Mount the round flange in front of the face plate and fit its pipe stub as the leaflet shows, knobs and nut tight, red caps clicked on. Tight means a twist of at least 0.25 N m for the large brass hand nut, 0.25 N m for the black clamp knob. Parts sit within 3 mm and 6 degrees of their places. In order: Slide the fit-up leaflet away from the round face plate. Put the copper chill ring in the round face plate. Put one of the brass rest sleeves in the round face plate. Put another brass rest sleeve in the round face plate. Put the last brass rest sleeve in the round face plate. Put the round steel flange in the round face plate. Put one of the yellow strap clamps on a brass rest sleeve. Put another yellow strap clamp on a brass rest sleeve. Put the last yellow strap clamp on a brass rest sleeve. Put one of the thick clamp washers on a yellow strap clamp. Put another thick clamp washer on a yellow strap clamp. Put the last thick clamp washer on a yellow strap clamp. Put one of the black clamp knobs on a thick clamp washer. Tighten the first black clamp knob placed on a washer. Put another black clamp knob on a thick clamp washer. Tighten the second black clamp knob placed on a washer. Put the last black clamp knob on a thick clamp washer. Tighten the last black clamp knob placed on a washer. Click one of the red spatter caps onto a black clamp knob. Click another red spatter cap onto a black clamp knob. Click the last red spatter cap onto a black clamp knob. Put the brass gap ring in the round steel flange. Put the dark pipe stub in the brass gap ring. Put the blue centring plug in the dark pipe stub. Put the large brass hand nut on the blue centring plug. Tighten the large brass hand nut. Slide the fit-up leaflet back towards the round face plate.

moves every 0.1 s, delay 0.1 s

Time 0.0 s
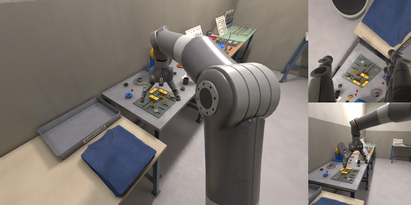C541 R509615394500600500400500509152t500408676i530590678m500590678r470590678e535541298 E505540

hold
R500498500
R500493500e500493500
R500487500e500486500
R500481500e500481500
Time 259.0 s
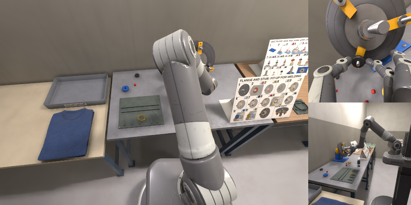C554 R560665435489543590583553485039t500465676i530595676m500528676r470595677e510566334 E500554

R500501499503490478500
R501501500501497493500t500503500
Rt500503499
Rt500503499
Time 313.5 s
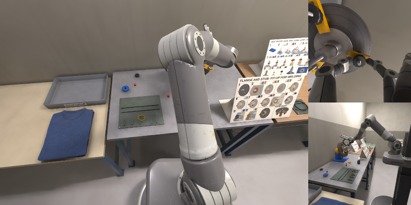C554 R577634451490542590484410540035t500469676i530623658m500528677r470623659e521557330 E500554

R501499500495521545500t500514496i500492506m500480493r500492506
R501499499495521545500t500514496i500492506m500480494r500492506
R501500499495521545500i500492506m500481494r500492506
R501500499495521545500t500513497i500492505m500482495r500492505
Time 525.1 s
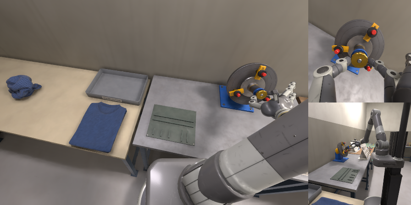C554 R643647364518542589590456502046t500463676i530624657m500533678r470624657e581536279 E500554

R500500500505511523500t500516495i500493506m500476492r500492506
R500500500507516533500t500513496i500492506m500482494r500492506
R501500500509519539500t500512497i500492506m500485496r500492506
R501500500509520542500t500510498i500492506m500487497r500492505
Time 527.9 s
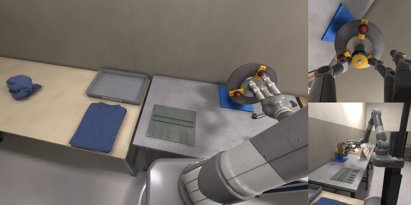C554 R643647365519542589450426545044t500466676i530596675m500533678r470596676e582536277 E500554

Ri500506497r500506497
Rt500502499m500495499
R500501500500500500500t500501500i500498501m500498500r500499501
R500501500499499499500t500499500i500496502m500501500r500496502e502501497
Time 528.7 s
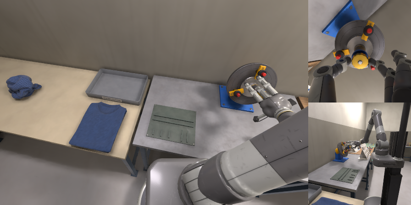C554 R643647365518542589422451539051t500462676i530598675m500537678r470597675e582536277 E500554

R499501500491480458500t500498500i500506497m500501500r500506497
R500501500491480458500i500515491r500516491
R501500500491480458500i500516490r500519488
R500500500492480458500i500515490r500516489e501500499
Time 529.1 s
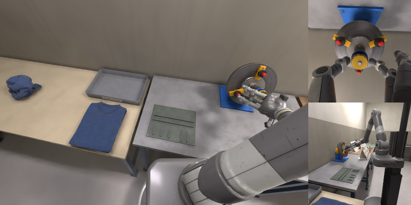C554 R643648365518543589402514513053t500461676i530610668m500538678r470611668e582536278 E500554

R499500500492480458500i500511492r500512491
R500501500491480458500i500509494r500508494
R500501500491480458500i500507495r500505496
R500501500491480458500
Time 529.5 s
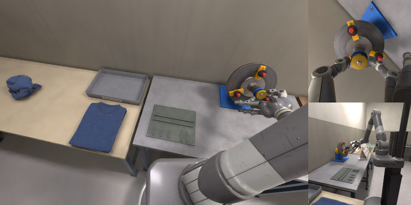C554 R642648365518542589432571480054t500461676i530623658m500538678r470624658e582536278 E500554

R501500500491481458500
R501500500492480458500e501500499
R500500500491480458500i500501499
R500500500491480458500
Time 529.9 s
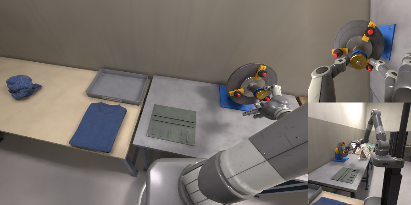C554 R643648365518542589498590457054t500460676i530623658m500538678r470624657e582536279 E500554

R500500500491480458500
R500500500492480458500i500502498
R500500500491480458500
R500500500491480458500
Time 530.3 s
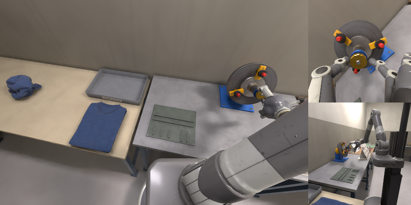C554 R643648365518542589565562457054t500460676i530623659m500538678r470624657e581536280 E500554

R500500500491480458500e502500499
R500500501491480458500i500503497
R501499500491480458500
R500500500491480458500
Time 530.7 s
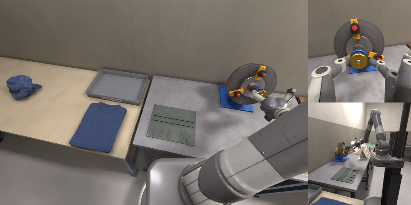C554 R643648365519542589598502479054t500460676i530622659m500538678r470624657e581536280 E500554

R499500501491480458500
R500500501491480458500
R500499500491480458500
R500499500491480458500e501500498
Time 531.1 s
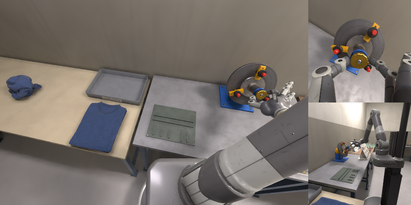C554 R643648366519542589579440512054t500460676i530622659m500538678r470624657e581536281 E500554

R499500501491480460500
R500500500492481462500
R500500500495487473500
R500500500498495488500
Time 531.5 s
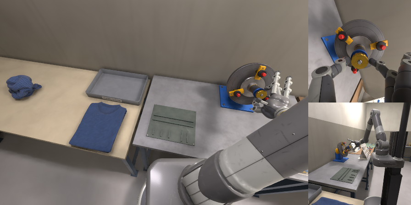C554 R643648366518542589531412535054t500460676i530622659m500538678r470624657e581536281 E500554

hold
hold
Rt500505500i500502498m500495500
R500500500500501503500
R500500500502506513500t500505500
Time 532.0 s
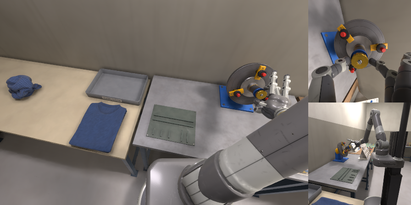C554 R643648366518542589529411536050t500462676i530622660m500535678r470624657e581536281 E500554

R500500500505511524500t500507499i500502498m500489498r500499501
R500500500507516533500t500512497i500498501m500480494r500495504
R500500500508519539500t500512497i500494505m500480494r500491508
R500500499509520542500t500509498i500493506m500486496
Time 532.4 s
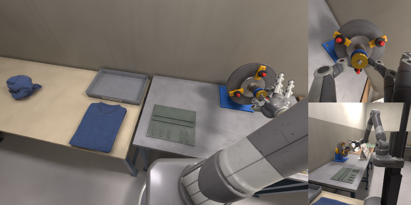C554 R643648366518542589568430520043t500465676i530618663m500531678r470621660e581536281 E500554

R500500499509520542500t500506499i500494504m500491498r500492506
R500500499509520542500t500504499i500495503m500493498r500492506e502501496
R501500499509520542500t500503499i500496503m500495499r500493505
R501500499509521542500t500502499i500496503m500496499
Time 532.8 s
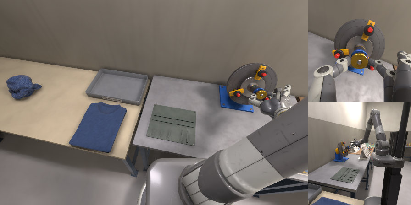C554 R643648366518542589598486487044t500464676i530610669m500532678r470611668e582536280 E500554

R501500500509521542500t500504499i500498501m500495499r500500499
R500500500509520542500t500507498i500502499m500493498r500500499
R501500500509520542500t500509498i500501499m500490497r500497502
R501500500509520542500i500497502r500492505
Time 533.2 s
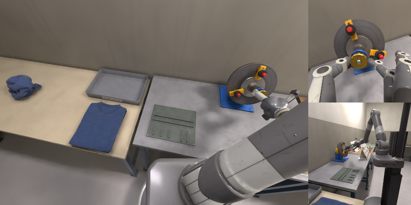C554 R643648366518542589577550460044t500463676i530609670m500531678r470609669e582536280 E500554

R501500499509520542500t500509498i500496502e502500496
R501500499509520542500i500496502r500496502
R501500499509521542500i500497502r500497501
R502500499509521542500i500495502r500497501
